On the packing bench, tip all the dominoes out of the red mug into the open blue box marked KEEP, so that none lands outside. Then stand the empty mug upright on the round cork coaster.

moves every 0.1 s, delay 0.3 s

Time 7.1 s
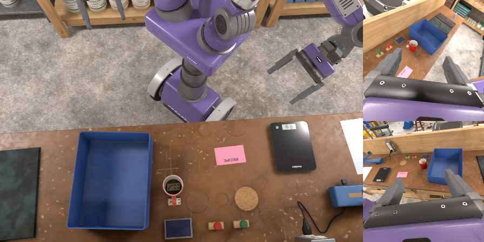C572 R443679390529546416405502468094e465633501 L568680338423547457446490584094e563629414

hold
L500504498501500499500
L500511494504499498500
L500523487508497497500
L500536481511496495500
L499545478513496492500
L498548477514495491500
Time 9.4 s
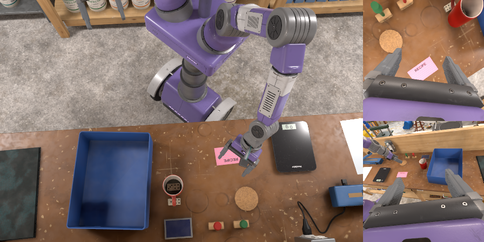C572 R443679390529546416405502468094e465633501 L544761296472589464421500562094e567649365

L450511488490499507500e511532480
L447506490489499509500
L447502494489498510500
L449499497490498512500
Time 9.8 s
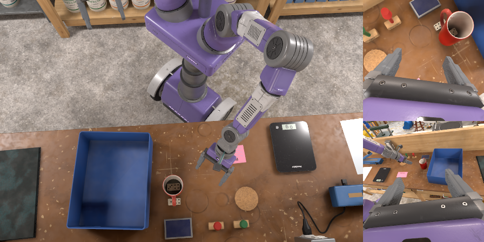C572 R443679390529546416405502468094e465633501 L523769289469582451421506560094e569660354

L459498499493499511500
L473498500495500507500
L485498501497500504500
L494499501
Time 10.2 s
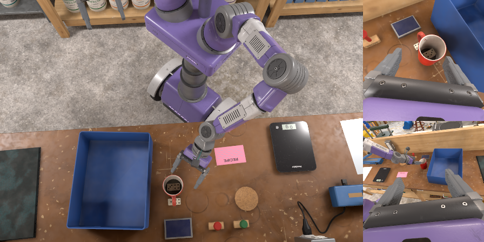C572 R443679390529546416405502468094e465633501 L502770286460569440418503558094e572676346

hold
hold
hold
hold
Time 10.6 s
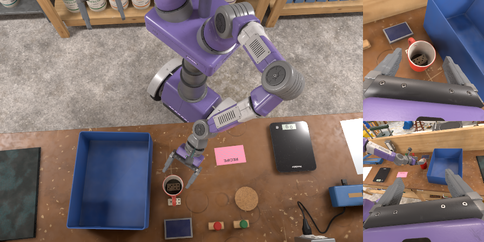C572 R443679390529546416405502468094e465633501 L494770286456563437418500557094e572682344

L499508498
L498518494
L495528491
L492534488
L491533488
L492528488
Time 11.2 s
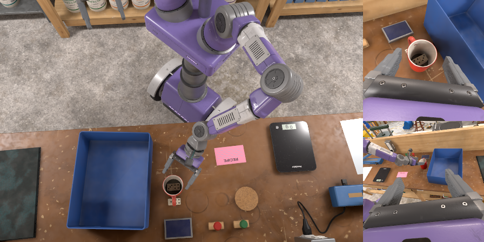C572 R443679390529545416405502468094e465633501 L494773285456564437418500557094e571685342

L493520490
L495512493
L497505497
hold
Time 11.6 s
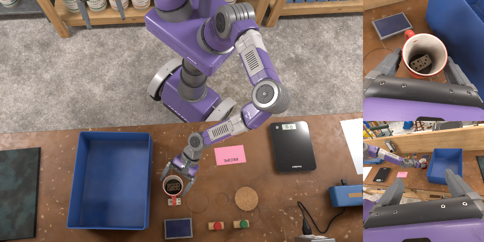C572 R443679390529546416405502468094e465633501 L491786280456564437418500557094e567700338

L500500500
L501500500500500500460
L500500500500501500460
L500500500500501500460
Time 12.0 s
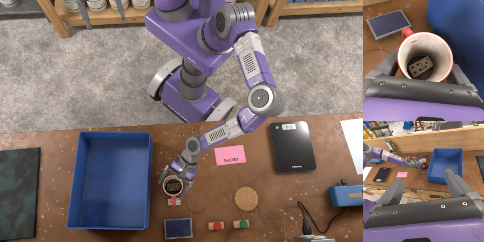C572 R443679390529546416405502468094e465633501 L489791278456564437418500557094e565703338

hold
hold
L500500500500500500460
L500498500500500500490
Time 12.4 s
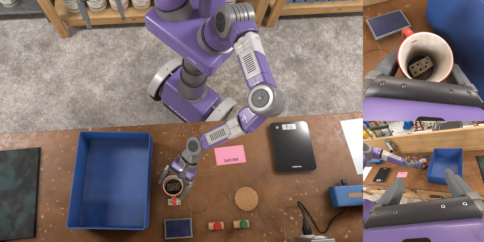C572 R443679390529546416405502468094e465633501 L489791278455564437419500558087e566703338

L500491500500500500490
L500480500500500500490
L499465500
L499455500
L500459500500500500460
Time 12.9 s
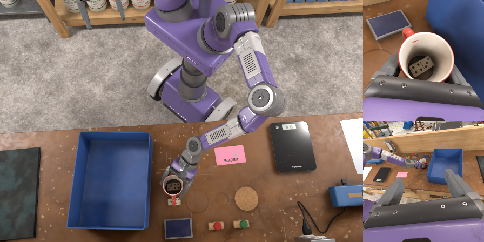C572 R443679390529546416405502468094e465633501 L489790278455564437419500558083e566702338

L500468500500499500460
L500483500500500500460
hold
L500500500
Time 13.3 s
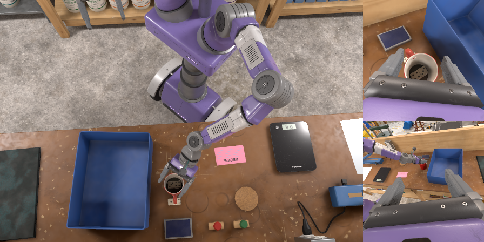C572 R443679390529545416405502468094e465633501 L489773278455563437419500558085e566686340

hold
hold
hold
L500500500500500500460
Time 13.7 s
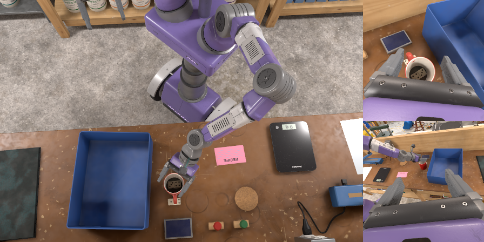C572 R443679390529546416405502468094e465633501 L489768278455563437419500558084e565682342

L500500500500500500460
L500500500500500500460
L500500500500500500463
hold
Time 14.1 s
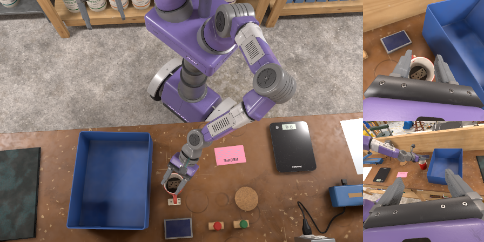C572 R443679390529546416405502468094e465633501 L489768278455563437419500558052e565682342

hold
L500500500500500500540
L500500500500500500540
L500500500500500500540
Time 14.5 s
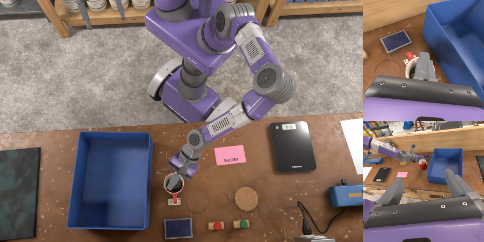C572 R443679390529546416405502468094e465633501 L489768278455563437419500558000e565682342

L500500500500500500540
L500500500500500500540
L500500500500500500540
L500500500500500500540
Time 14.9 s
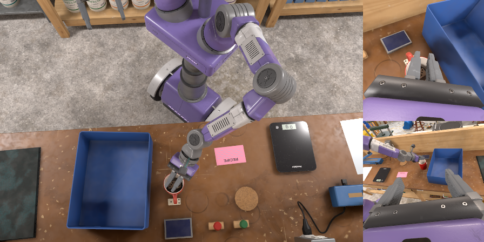C572 R443679390529546416405502468094e465633501 L489768278455563437419500558025e565682342

L500500500500500500533
hold
hold
hold
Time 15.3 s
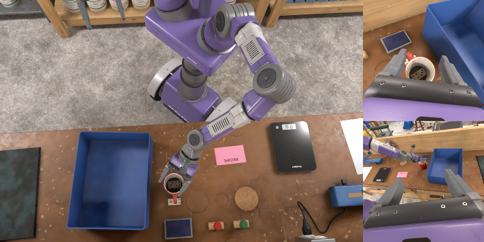C572 R443679390529546416405502468094e465633501 L489768278455563437419500558082e565682342

hold
L501508502
L502517504
L502528504
L503536504
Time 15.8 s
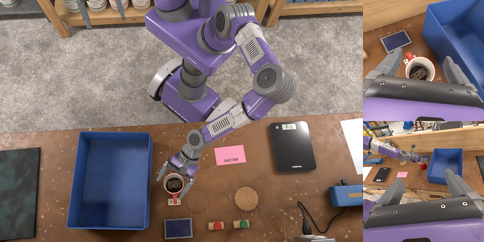C572 R443679390529546416405502468094e465633501 L489768278455563437419500558094e565682342

L502536503
L501531500
L499523499
L499515499
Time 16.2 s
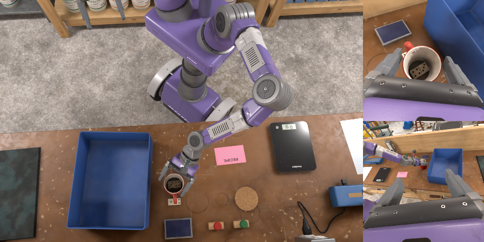C572 R443679390529546416405502468094e465633501 L490782280455564437419500558094e567693339

L500507500
L500502500
L500500500
L500500500500500500460
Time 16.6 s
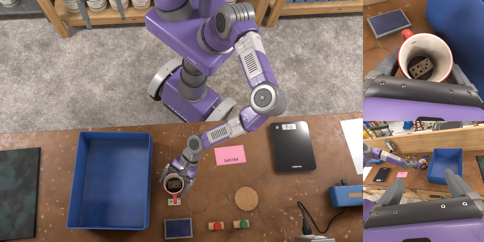C572 R443679390529546416405502468094e465633501 L490791279455563437419500558094e567703338

L500500500500500500460
L500500500500500500460
L500500500500500500460
L500500500500500500490
L500500500500500500490
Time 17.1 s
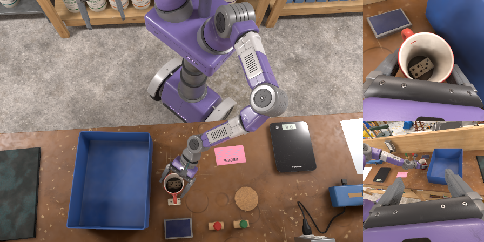C572 R443679390529546416405502468094e465633501 L490791279455563437419500558084e567704338

L500500500500500500490
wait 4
L500496500
L500490500
L499479500
L499470500
L500464500
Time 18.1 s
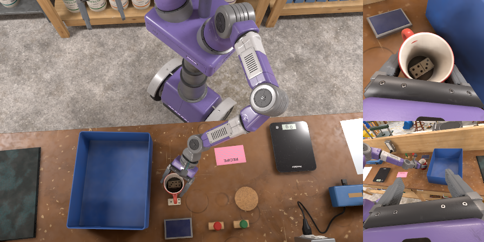C572 R443679390529546416405502468094e465633501 L490790279455564437418500558083e568703338

L500463500
L500468500
L500475500
L500486500
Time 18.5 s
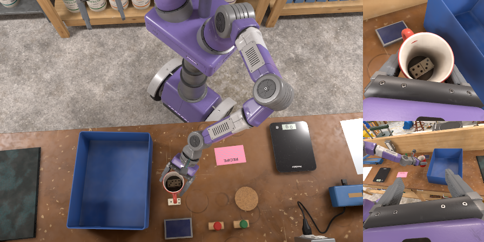C572 R443679390529546416405502468094e465633501 L490777279455563437419500558083e568692339

hold
hold
L498493499499500498500
L495485499497500495500
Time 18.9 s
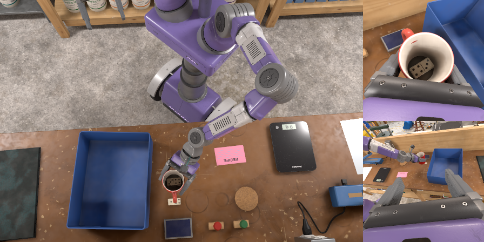C572 R443679390529546416405502468094e465633501 L490768279455564437419500558083e567683342

L488476499495501490500
L483469498493502486500
L477465496492502484500
L474467496491502483500
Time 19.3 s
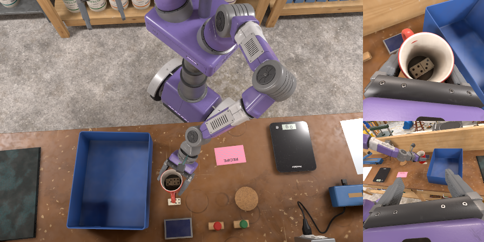C572 R443679390529546416405502468094e465633501 L489766279457564436419504558083e564679343

L471470496491502483500
L469474495491502483500
L468479495491503484500
L469482496491503484500
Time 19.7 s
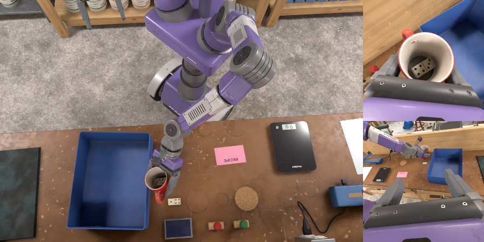C572 R443679390529546416405502468094e465633501 L478750277472564429426533558083e547666347

L470485496490502484500
L471487496490502484500
L473490496490503484500
L475491496490503484500
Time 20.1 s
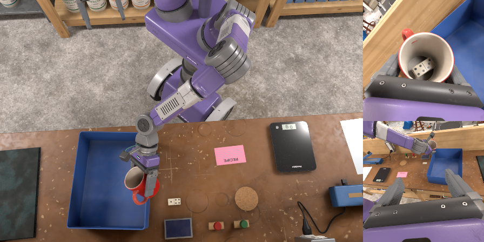C572 R443679390529546416405502468094e465633501 L464741275485559421439558555083e530664350

L478493497490502484500
L480494498490502484500
L484495497489503484500
L487495497489503485500
